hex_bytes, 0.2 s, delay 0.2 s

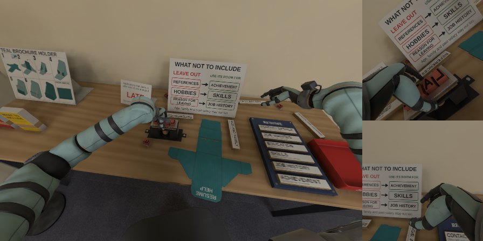R 346 306 389, -65 71 28, 40 1 92, 27, tips 13 12 104, 13 66 106, 5 37 62. L -67 451 381, 18 98 -1, -11 1 -99, 37, tips 12 -6 104, 12 -73 105, 5 -38 53. Base. Camera 1344, 2 75 66, 100 -3 0

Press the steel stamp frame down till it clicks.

800800800800800800A9E8008008008008008008008008008387F87AE7F08017FD8D17FF7F080080080080080080B826800800800
